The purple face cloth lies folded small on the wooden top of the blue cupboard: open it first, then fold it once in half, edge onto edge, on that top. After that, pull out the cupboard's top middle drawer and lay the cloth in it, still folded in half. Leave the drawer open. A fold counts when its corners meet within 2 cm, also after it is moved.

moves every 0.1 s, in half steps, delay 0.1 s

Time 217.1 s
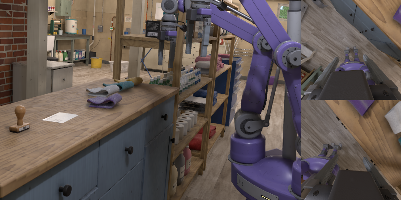C511 R519543663500600500455500589080e615509649 L539522576500600500455500589080e615517575

hold
R493502495 L497502497500504500500
R479506490500498502495 L492506494500508502494
R459514481501496504500 L482512486499516504500
R436522469503496505496 L474516477499526506495
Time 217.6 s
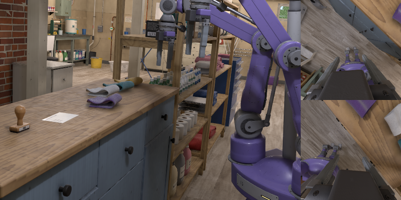C511 R516544662499600500454499589075e614509650 L538523575499600500459499591074e616517575

R420526463503496505500 L469520470499534506500
R413528458501494506497 L466524467498536509495
R413528458502494508500 L464524469498536509500
R415528458504494507496 L466522469500536508495
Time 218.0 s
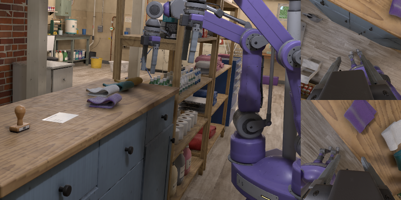C511 R498550653495600502451496587068e603510652 L531528568493600500483499598064e618516573

R415528458504494507500 L466522469500536508500
R413528458502494508496 L464524469498536509495
R413528458502494508500 L466524469498538509500
R413528458502494508496 L467522471498538509495
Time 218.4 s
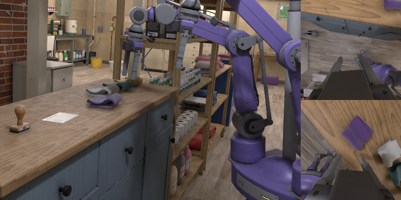C511 R480556644490599504447491584060e589512651 L524533561488599502510499599054e618516572

R413528458502494508500 L467522471500536508500
R413528458504494507496 L464522469500536508495
R415526458504494507500 L466524469498536509500
R417526461502494508500 L467524471498536509496
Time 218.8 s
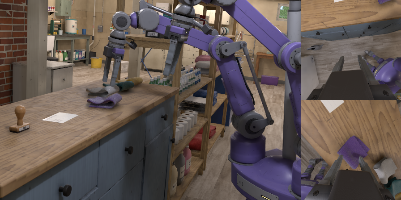C511 R461562635484599506444486582052e572519648 L516538555483598506537501593044e616517569

R434522470502496508500 L469522470498536509500
R454514480 L469520472500536508500
R477508487500498502500 L476516477499528506500
L482512484499518504500
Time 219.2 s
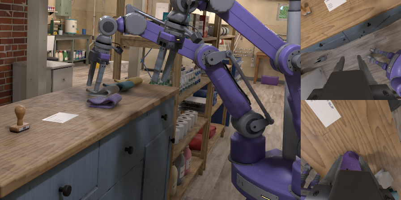C511 R448566629481598507443483580052e558528645 L509543548479597510560505580040e613519567

R500500500 L490506494498510502500
L498502498
hold
hold
hold
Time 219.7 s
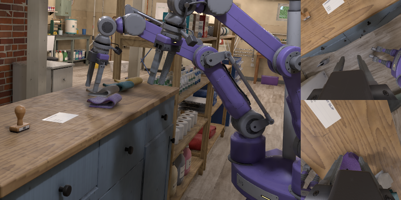C511 R448566628480598507442483580052e557529644 L508544547478597511565506576040e611520566

R500502500 L500502500
Re513474501 Le515478503
Re519452502 L500502500e526458504
Re523438501 Le530442505
R500506500e521436501 Le528442506
